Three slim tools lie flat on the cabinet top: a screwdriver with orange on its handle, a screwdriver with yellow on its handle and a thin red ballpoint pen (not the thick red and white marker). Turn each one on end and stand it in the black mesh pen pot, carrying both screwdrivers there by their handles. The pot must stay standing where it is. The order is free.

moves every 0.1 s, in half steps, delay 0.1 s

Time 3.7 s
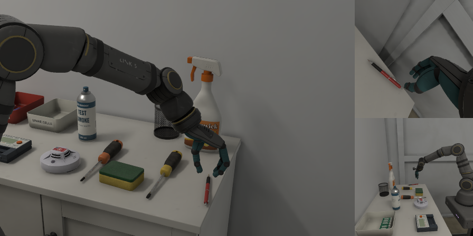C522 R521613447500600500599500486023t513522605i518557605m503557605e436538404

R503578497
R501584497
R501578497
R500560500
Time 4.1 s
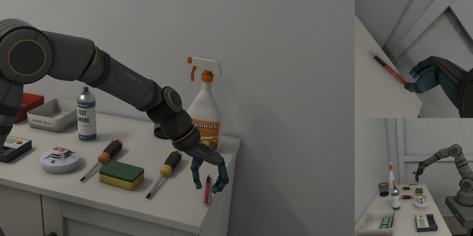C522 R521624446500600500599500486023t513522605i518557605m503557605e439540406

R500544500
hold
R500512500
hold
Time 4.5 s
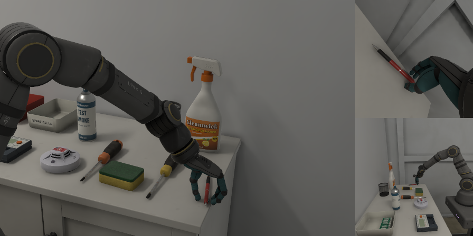C522 R521629446500600501599500486023t512522604i518557605m503557605e441541408

hold
R502504499
R502502499t500502500i500497500m500497500
R502500499t500505500i500495500m500495500
Rm500495500
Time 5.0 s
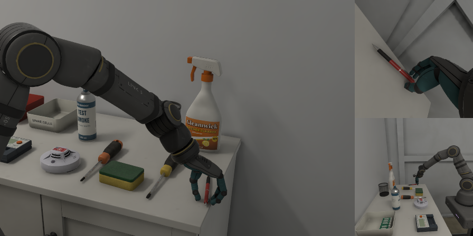C522 R521629446500600501599500486021t513522605i518556605m503555605e441541408

Ri500500499m500500499
Rt500505500i500501500m500501500
Rt500504500
Rt500504500
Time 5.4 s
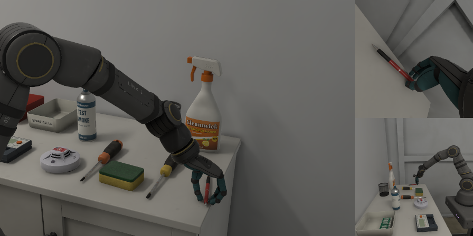C522 R521629446500600500599500486016t513527605i518556606m503555606e441541408

Rt500505500
Rt500506500
Rt500506500
Rt500507500
Rt500504499i500497500m500498500
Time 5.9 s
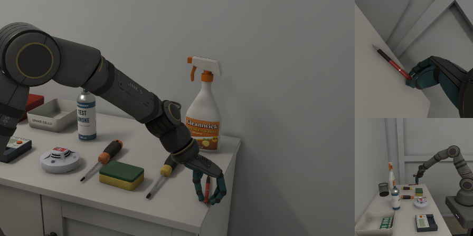C522 R521629446500600501599500486012t513531605i518556606m503555606e441541408

Rt501508497i500494499m500496499
Rt501512495i500491498m500494498
Rt501513495
hold
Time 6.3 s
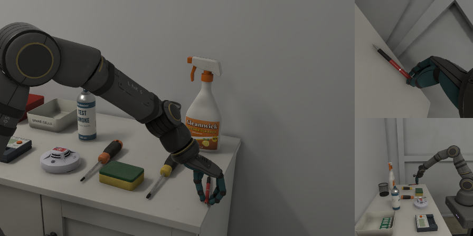C522 R521629446500600500599500486006t513534604i518553605m503553605e441541408

Rt501510497
hold
Rm500496499
hold
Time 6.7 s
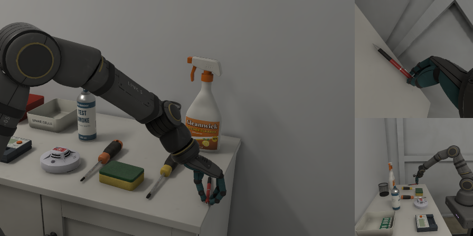C522 R521629446500600500599500486006t513535605i518552605m503553605e441541408

hold
R501490502
R499474503
R498448505499498498500
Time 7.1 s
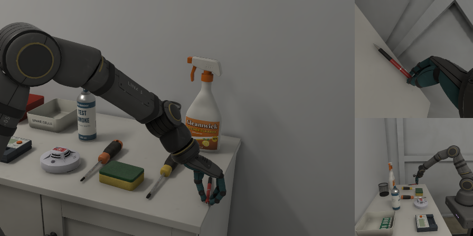C522 R521629446500600500599500486006t513535605i518553605m503553605e440541407

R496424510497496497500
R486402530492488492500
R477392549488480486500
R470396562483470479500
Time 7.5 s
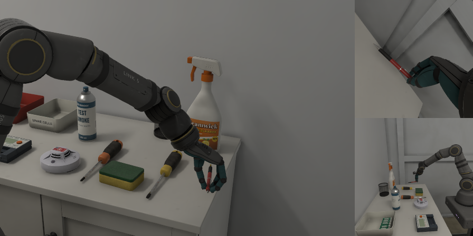C522 R520617448502600498599498489006t513534605i518553605m503553605e436538405

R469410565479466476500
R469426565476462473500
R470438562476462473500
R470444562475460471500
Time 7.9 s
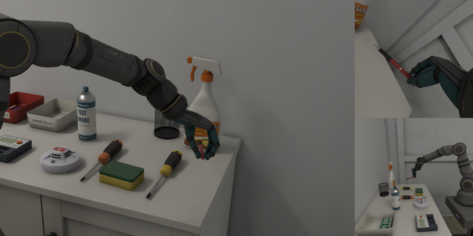C522 R516604458516598489599485508006t513534605i518553605m503553605e430537405

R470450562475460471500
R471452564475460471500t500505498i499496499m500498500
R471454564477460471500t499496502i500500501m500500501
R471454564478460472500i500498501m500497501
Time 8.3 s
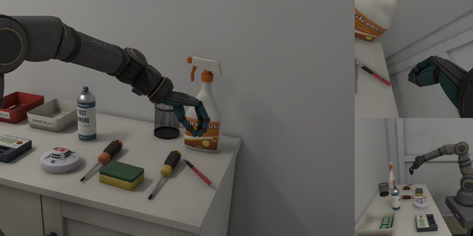C522 R512595467533592481591473531000t513541603i518549605m503549604e427536405

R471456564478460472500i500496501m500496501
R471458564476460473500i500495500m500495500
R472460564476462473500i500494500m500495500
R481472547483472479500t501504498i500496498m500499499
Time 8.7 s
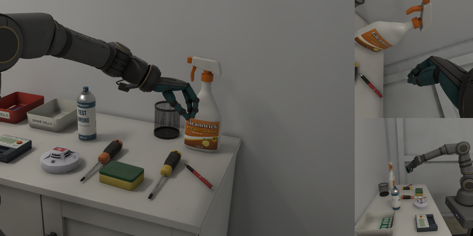C522 R508588477550584479578466553000t512537605i518546606m503545606e426536406

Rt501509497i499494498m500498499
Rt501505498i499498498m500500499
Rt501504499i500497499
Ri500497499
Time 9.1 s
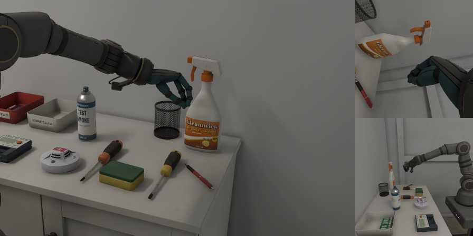C522 R506585481558579480570464562000t512538604i517545605m503544605e425536406

hold
R507508495501500502500t501501499i500499499m500501500
R514518488502502504500t501493500i500505500m500506500
R525532477505502513500t501486500i500512500m500511500
R534540468509504522500t501485500m500511500
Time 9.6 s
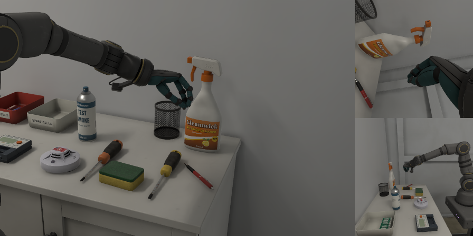C522 R507587481557579480570465562000t512535604i518547605m503547605e426536406

R544546460514506533500t500489500
R549546456517508541500
R551546455519508544500
R552544454519508546500
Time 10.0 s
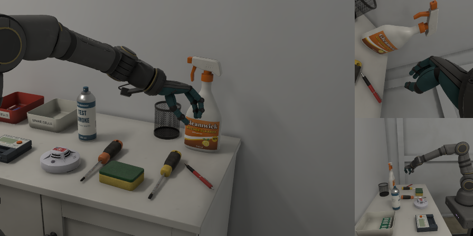C522 R513594475543589484578473557022t513522604i518557606m503557605e429536405

R551548455519508546500
R549550456519510546500
R545554457520510544500
R540556462520508542500
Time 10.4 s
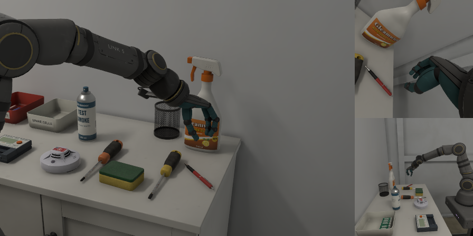C522 R520602468519598492585488551023t513522604i518557606m503557605e436538404

R533556469516506532500
R522554480510504524500
R512542488
R506526493503502507500
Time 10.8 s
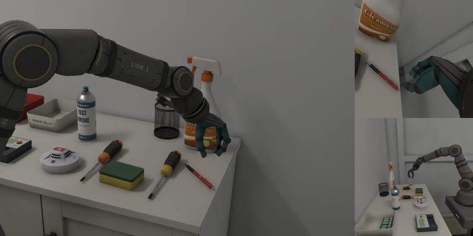C522 R524611463502600499588499548023t513522604i518557606m503557605e443541403

hold
hold
hold
R498514501502500499500
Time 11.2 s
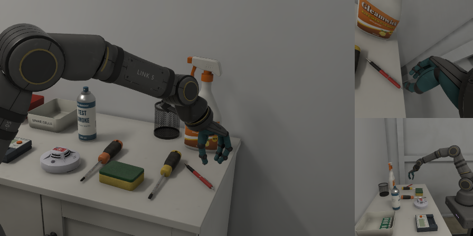C522 R524613463500600500588500547023t513522604i518557606m503557605e443541403

R498530501503500497500
R497554499507500495500
R497570497508500494500
R498574496508500494500
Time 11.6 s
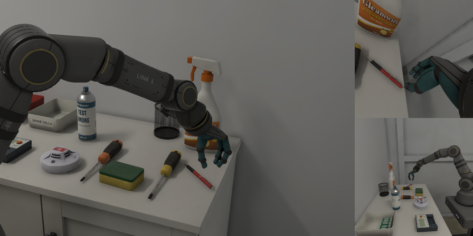C522 R524618463501600502588498547023t513522604i518557606m503557605e444542404

R499568498
R500554500
R501540502
hold
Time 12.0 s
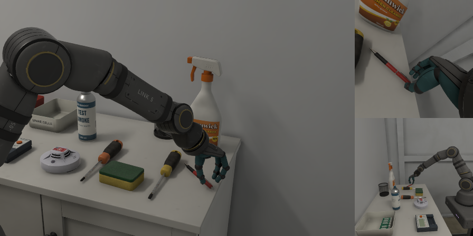C522 R524628463503600505588495547023t513522604i518557606m503557605e446543406

hold
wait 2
R500504500
R500500500t500501501i500496500m500498501
Rt500504501i500494500m500496501
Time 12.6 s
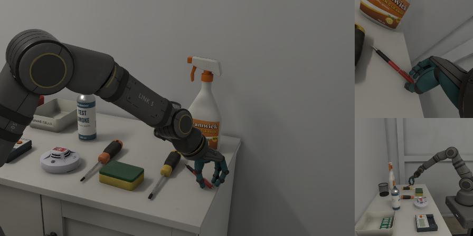C522 R524629463503600505588495547022t512522604i518556606m503557605e446544406

Ri500494500m500495500
Rt500506500i500494500m500494500
Rt500507500i500494500m500494500
Rt500507500i500494500m500494500
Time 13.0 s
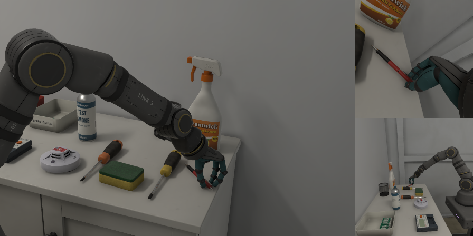C522 R524629463503600505588495547011t512526605i518549606m503550606e446544406

Rt500503499m500494499
Rt500502499i500499499
Rt501509498i499495498m501498499
R502502499t501513496i499493497
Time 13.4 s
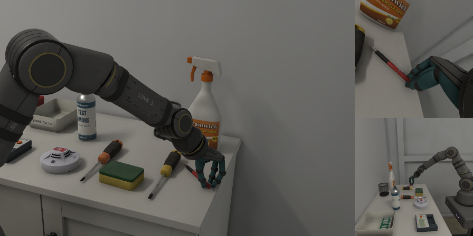C522 R524629463503600505588494547008t512526605i518547606m503547606e446543406

Rt501516495i499491497m501497498
hold
Rt501514496m500496498
Rt501513496
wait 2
R503504501492500508500t501512496i499492497
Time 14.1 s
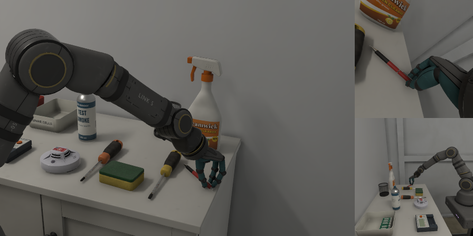C522 R524629463503600505588494547007t512528605i518547606m504547606e446544406

R503506503488500512500t501510497i499493497
R503506503488500512500t501509498i500494498m500497499
hold
Rt501508498i500496499m500498499
